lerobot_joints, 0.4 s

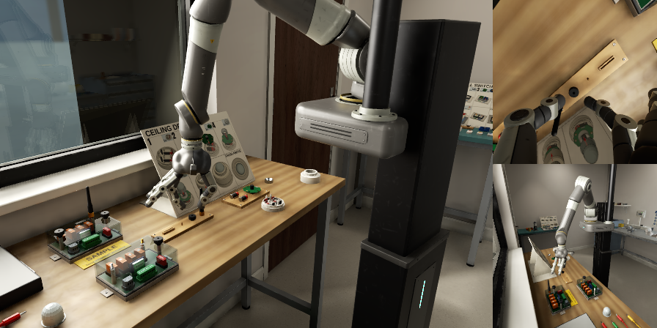R joints -59 54 -23 115 54 25 -76, 427 302 69, 2 4 -100, 54 84 5, 33, tips 0 -30 176, 30 124 157, 0 27 178, -30 125 157. Torso joints 963. Base. Camera -462 858 550, 71 -62 -32, -66 -75 1
{"j1.pos": -59.5, "j2.pos": 53.8, "j3.pos": -23.1, "j4.pos": 114.6, "j5.pos": 54.0, "j6.pos": 25.4, "j7.pos": -75.8, "grip.pos": 22, "thumb_x.pos": 0.0, "thumb_y.pos": -29.6, "thumb_z.pos": 175.7, "index_x.pos": 30.3, "index_y.pos": 124.2, "index_z.pos": 156.9, "middle_x.pos": 0.0, "middle_y.pos": 27.2, "middle_z.pos": 178.3, "ring_x.pos": -30.3, "ring_y.pos": 124.6, "ring_z.pos": 157.1, "t1.pos": 963.3, "forward.pos": 0.0, "left.pos": 0.0, "turn_left.pos": 0.0}

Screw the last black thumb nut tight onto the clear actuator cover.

{"j1.pos": -58.5, "j2.pos": 55.1, "j3.pos": -21.8, "j4.pos": 113.9, "j5.pos": 55.3, "j6.pos": 24.1, "j7.pos": -76.3, "grip.pos": 22, "thumb_x.pos": 0.0, "thumb_y.pos": -29.2, "thumb_z.pos": 175.6, "index_x.pos": 30.3, "index_y.pos": 123.6, "index_z.pos": 157.6, "middle_x.pos": 0.0, "middle_y.pos": 28.1, "middle_z.pos": 178.3, "ring_x.pos": -30.3, "ring_y.pos": 124.5, "ring_z.pos": 157.3, "t1.pos": 963.2, "forward.pos": 0.0, "left.pos": 0.0, "turn_left.pos": 0.0}
